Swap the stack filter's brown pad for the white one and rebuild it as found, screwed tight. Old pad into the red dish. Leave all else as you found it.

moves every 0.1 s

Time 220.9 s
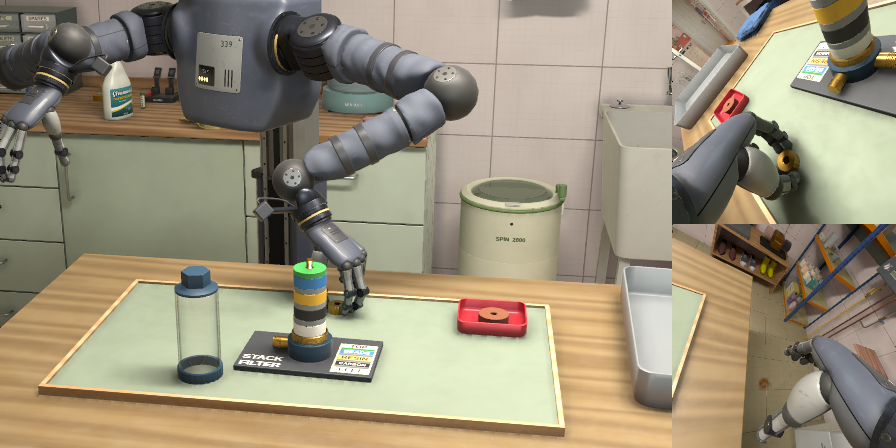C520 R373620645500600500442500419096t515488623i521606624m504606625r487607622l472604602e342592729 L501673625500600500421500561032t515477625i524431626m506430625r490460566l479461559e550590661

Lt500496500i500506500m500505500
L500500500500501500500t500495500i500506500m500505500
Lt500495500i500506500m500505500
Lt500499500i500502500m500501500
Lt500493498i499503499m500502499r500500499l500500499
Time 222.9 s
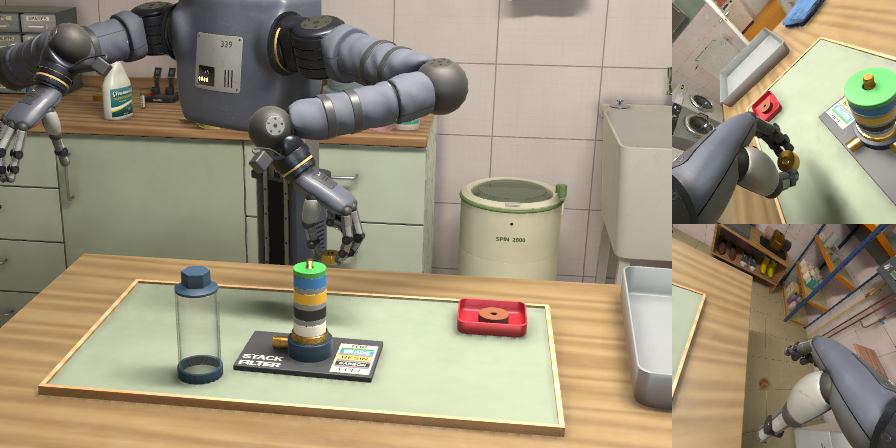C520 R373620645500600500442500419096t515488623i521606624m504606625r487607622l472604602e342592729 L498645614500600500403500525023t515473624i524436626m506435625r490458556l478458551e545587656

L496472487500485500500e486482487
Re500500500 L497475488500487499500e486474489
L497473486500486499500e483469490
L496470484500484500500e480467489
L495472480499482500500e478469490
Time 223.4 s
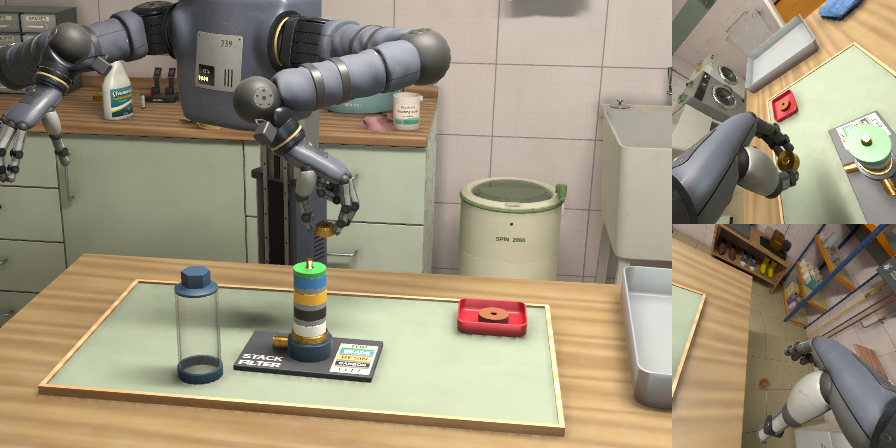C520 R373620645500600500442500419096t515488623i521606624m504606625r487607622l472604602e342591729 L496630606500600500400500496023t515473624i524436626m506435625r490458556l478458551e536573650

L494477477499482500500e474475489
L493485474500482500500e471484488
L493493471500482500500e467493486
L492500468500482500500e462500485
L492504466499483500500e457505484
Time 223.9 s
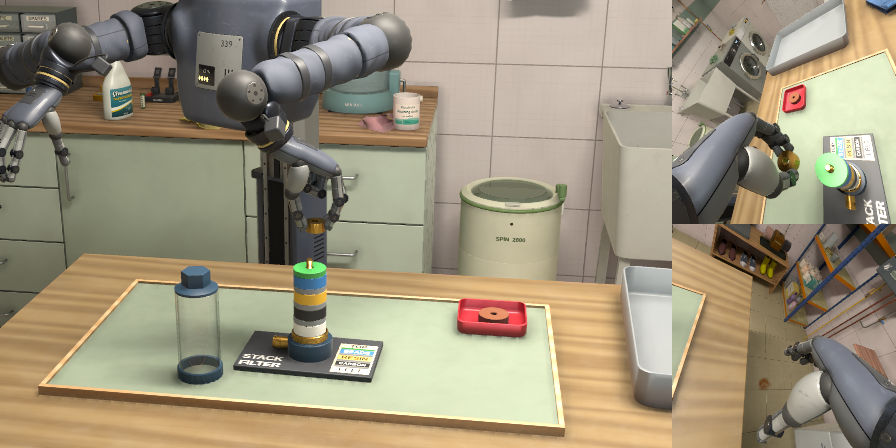C520 R373620645500600500442500419096t515488623i521606624m504606625r487607622l472604602e342592729 L492626590500600501407500463023t515473624i524436626m506435625r490458556l478458551e519566643

L493507470499485500500e459509487
L494508476499488500500e463511490
L497509485499492500500e474509494
L499510494
L501507499
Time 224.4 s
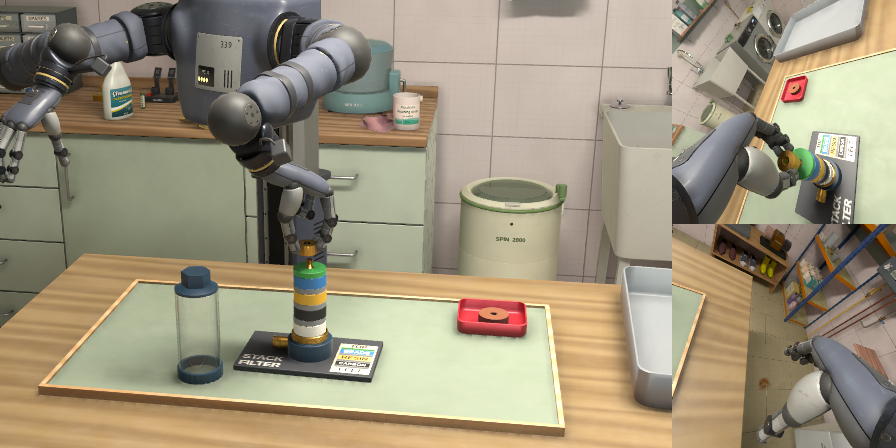C520 R373620645500600500442500419096t515488623i521606624m504606625r487607622l472604602e342592729 L490631581500600500414500449023t515473624i524436626m506435625r490458556l478458551e503571639

L501503500
hold
hold
L501501499
L502503499
L502505499
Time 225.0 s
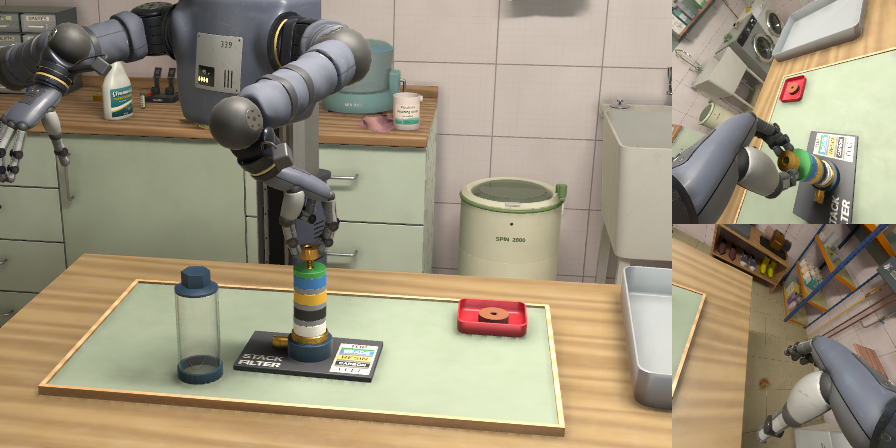C520 R373620645500600500442500419096t515488623i521606624m504606625r487607622l472604602e342592729 L491632581500600500414500449023t515473624i524436626m506435625r490458556l478458551e503572638

L501505500
L500505500
L500505500
L500503500
hold
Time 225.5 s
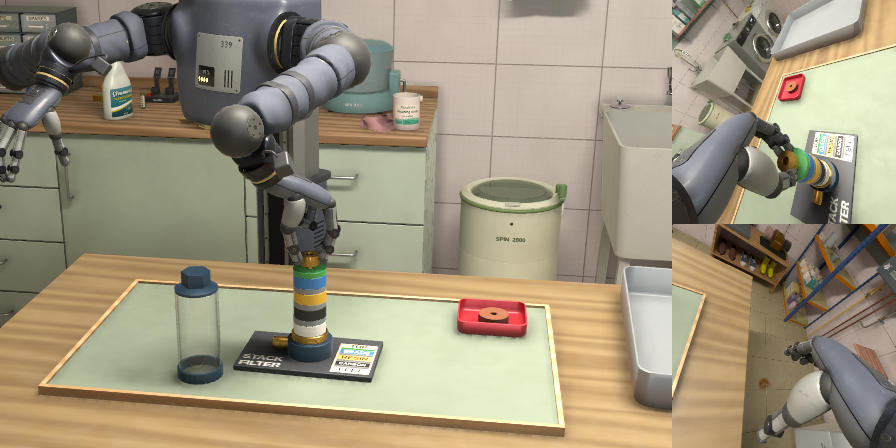C520 R373620645500600500442500419096t515488623i521606624m504606625r487607622l472604602e342592729 L491635581500600500414500449023t515473624i524436626m506435625r490458556l478458551e503573638

hold
L500500500500515500500t502483496i499510497r500499500
L500500499500532500500
L501500499500545500500m500508498
L501500500500552500500t503483495i498510497e541487512
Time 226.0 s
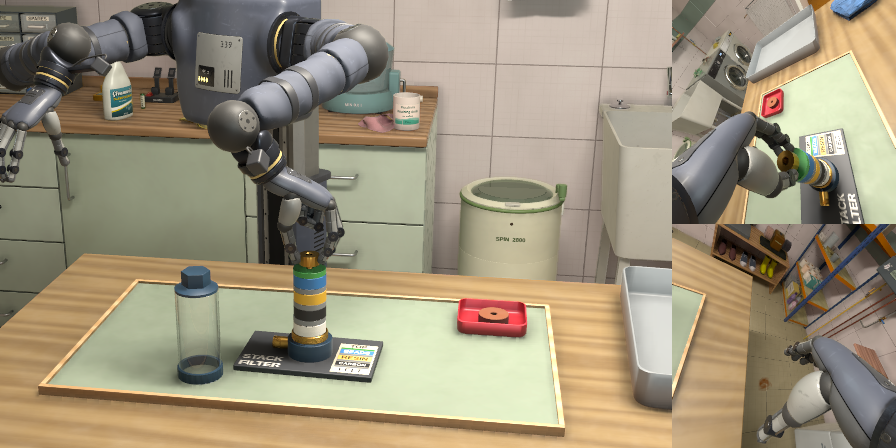C520 R373620645500600500442500418096t515488623i521606624m504606625r487607622l472604602e342592729 L491634581500600500401500487022t514473625i524437626m506435625r490457556l478458551e512570640

L501500500500556500500
L501501500501556500500
L501501500500556500500
L501500500500556500500
L501500500500556500500
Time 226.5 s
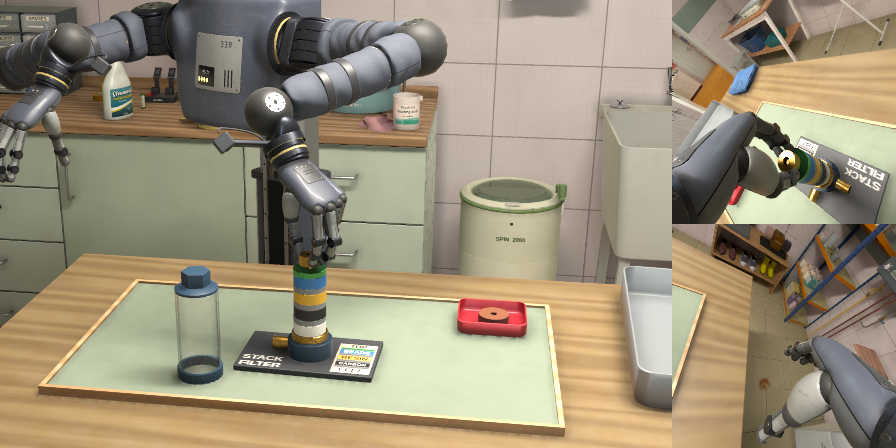C520 R373620645500600500442500419096t515488623i521606624m504606625r487607622l472604602e342592729 L491635581500600500439500579023t516474625i524437626m506436625r490457556l478458551e537570651

L501501500500555501500
L501500500500551501500
L501500500500548500500
L501501500500545500500t499482495m500506497
L502501500500540501500
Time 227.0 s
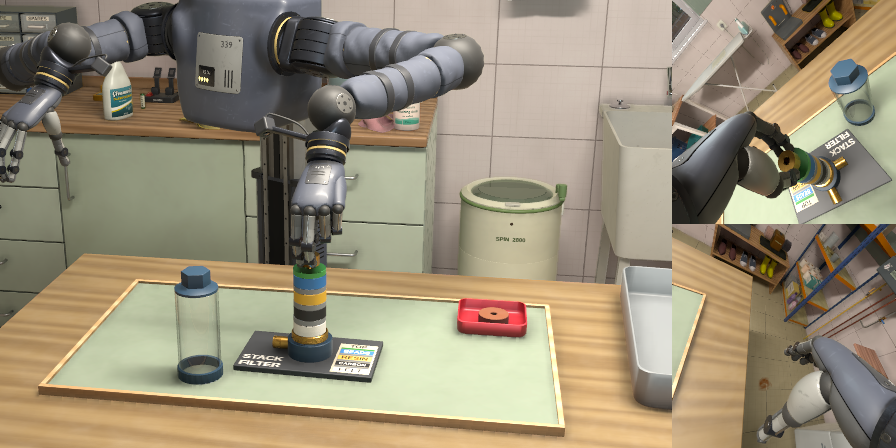C520 R373620645500600500442500419096t515488623i521606624m504606625r487607622l472604602e342592729 L491635581501600500527500596022t517473625i524437626m506436625r490457556l478458551e552577662

L502501499501537501500
L502501499501537501500
L502501499501537501500
L502500499501537500500
L502500498500539500500
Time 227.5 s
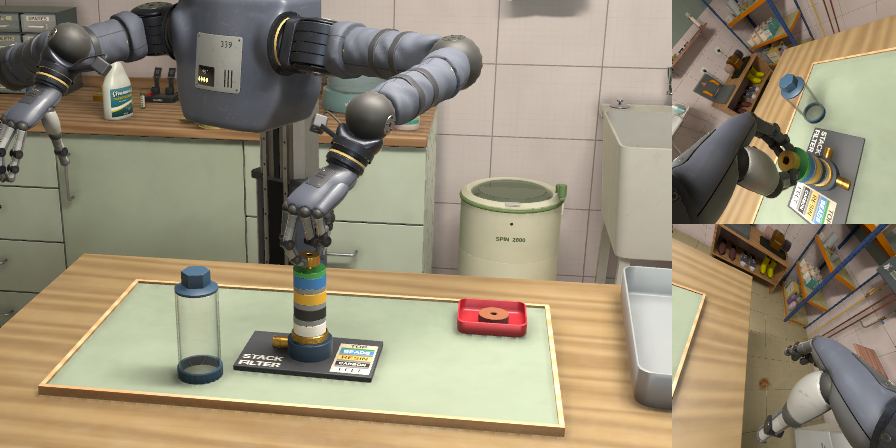C520 R373620645500600500442500419096t515488623i521606624m504606625r487607622l472604602e342592729 L491635581501600500583499556022t516473624i524436626m506435625r490457556l478458551e551578661

Re500499500 L502500498500543501500e475502478
L502500498501547501500
L501501498501550500500
L501501498501551500500
L501501498501546500500t498484495i498512496
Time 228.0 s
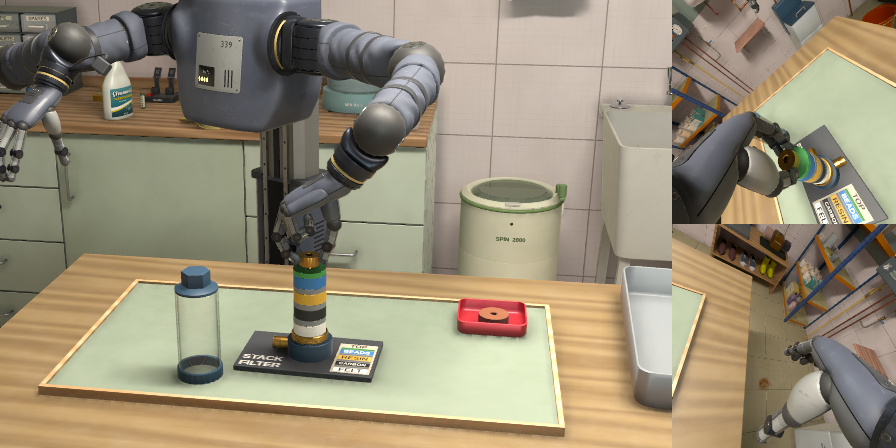C520 R373620645500600500442500419096t515488623i521606624m504606625r487607622l472604602e342591729 L491635581501600499596499473022t517472624i524435626m506434625r490457556l478458551e531579646

L501501499501537500500
L500500499501521500500
L500500499501508500500
hold
hold
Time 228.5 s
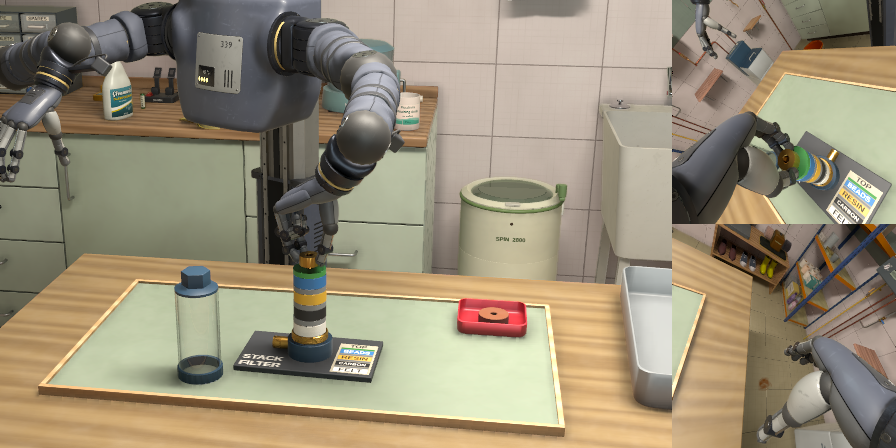C520 R373620645500600500442500418096t515488623i521606624m504606625r487607622l472604602e342592729 L491635581500600499580500441022t516471624i525435626m506434625r490457556l478458551e514581640

L500500499500500500500
hold
hold
hold
L500500499501498500500t499488497i498511497
L500500499501497500500t500495499i499505499m500503499
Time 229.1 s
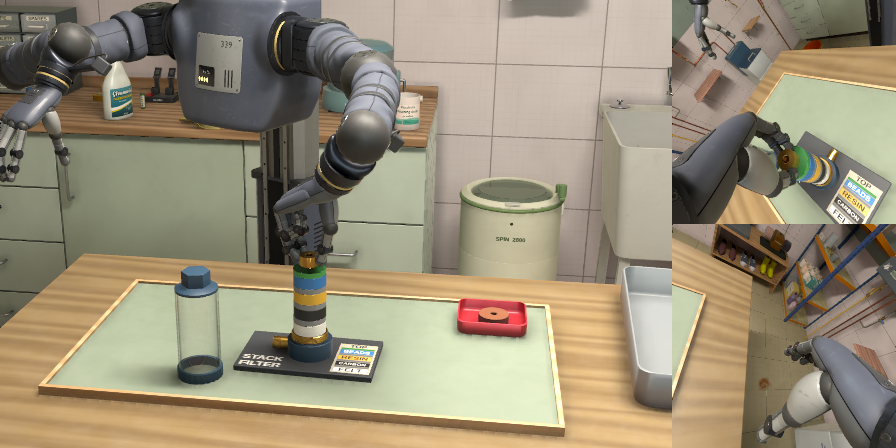C520 R373620645500600500442500419096t515488623i521606624m504606625r487607622l472604602e342592729 L491635581500600499580499440022t516471624i525435626m506434625r490457556l478458551e514581640

L500500499501498500500t500501500i500499500m500499500
L500500499501498500500t500502500i500498500m500498500
L500501499501489500500t500503500i500497500m500497500
L499501499500477500500t500504500i500497500m500497500
L500500500500465500500t500506500i499493499m500495500r500501502l501502502
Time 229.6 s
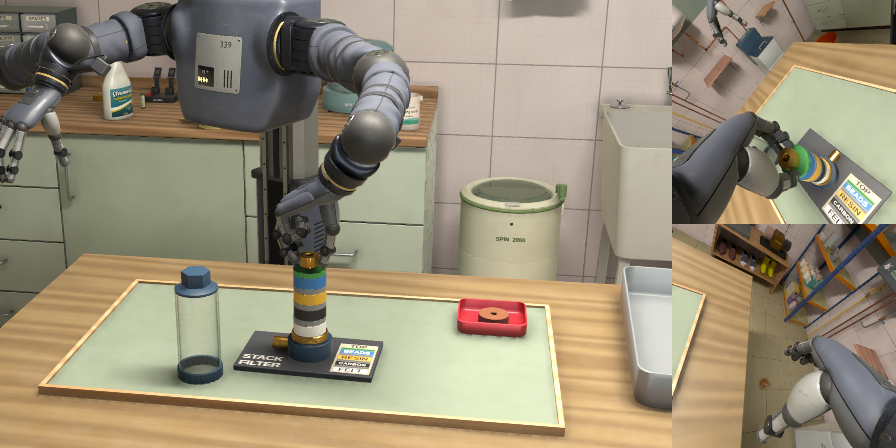C520 R373620645500600500442500418096t515488623i521606624m504606625r487607622l472604602e342592729 L491635580501600500589499455030t516475624i525431626m506430625r490457556l478458551e522581643

L501499501500456501500i499493499r500502506l501503503
L500498502500451501500i499496500r500501505l500502505
Re500501500 L499498502500449501500i499500500r500501503e548495533
L498499501500452501500t499501500r500500502l500500503
L498500501499456501500r500500502
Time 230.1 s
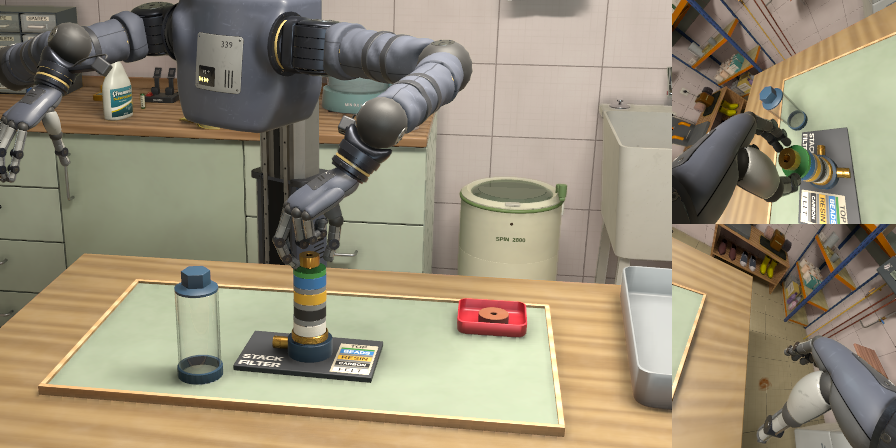C520 R373620645500600500442500418096t515488623i521606624m504606625r487607622l472604602e342592729 L491635581501600501592499539039t515480624i523426625m506426625r490459562l478461556e548579658

L499500500499459500500r500500502l501500502
L500499500500461501500r500500502
L500500500500462501500r500500502l500500502
L499500500500461500500
L499500500500460500500r500501501l500500501
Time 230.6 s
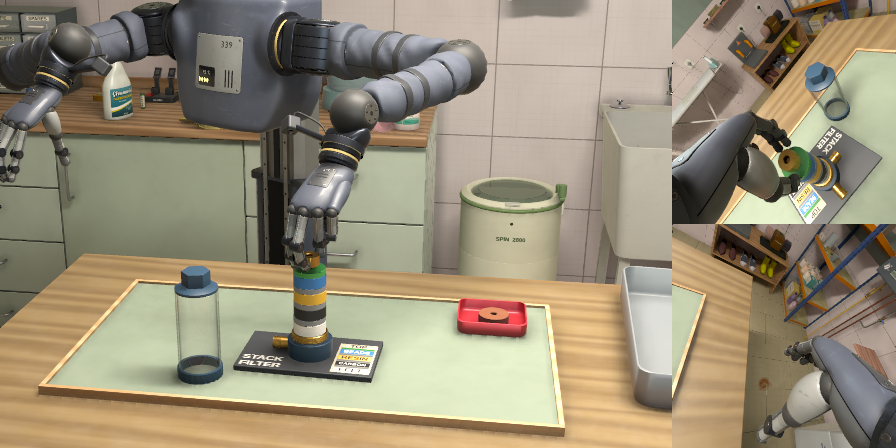C520 R373620645500600500442500419096t515488623i521606624m504606625r487607622l472604602e342592729 L491635581500600500543500590039t515480624i523426625m506426625r490459565l478461559e553580664

L500500500500459500500r500501501
L500500500500455500500
L499499499500450499500e475493478
L499500499500447499500
L500499499500446499500e462492472
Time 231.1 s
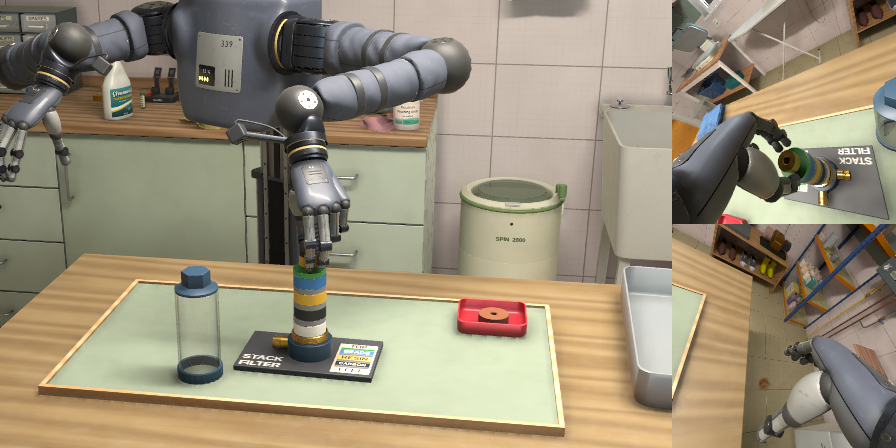C520 R373620645500600500442500419096t515488623i521606624m504606625r487607622l472604602e342591729 L491635581500600500460500592039t515480624i523426625m506426625r490460566l479461559e544578655

L500500500500446500500
L500499500500446500500e455495474
L500501501501446499500
L500500501501446499500
L499500501501446500500e455505484
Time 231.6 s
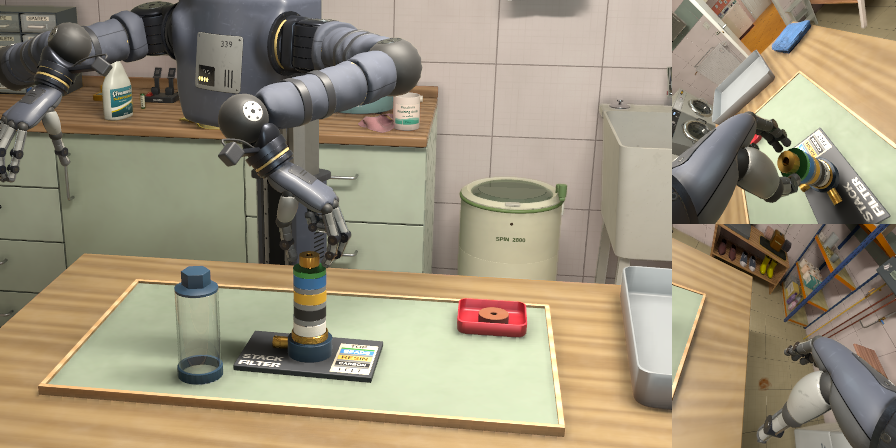C520 R373620645500600500442500419096t515488623i521606624m504606625r487607622l472604602e342592729 L491635581500600499401500517039t515480624i523426625m506426625r490460566l479461559e522577642

L499500501501446500500
Re500501500 L500500501501453500500e459500491
L500501501500464500500t500499500m500501500e467495494
L500498500499478500500t500495500i500505500m500505500
L500498500500491500500
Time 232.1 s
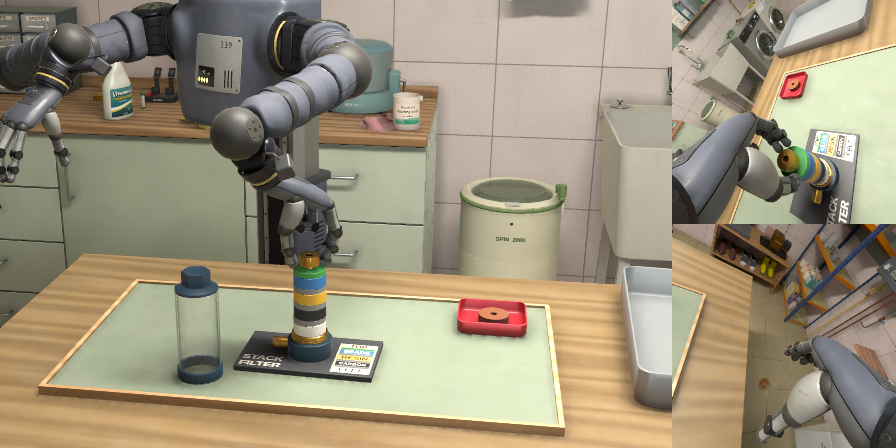C520 R373620645500600500442500419096t515488623i521606624m504606625r487607622l472604602e342592729 L490635581500600500417500445036t515479624i523427625m506428625r490460566l479461559e503577638

L501499500500498500500t500495500i500505500m500505500
Lt500496500i500505500m500505500
Lt500496500i500505500m500505500
L500500500500501500500t500501500i500505500m500505500
L500500501500508500500t501497499i500501499m500502499e506494500
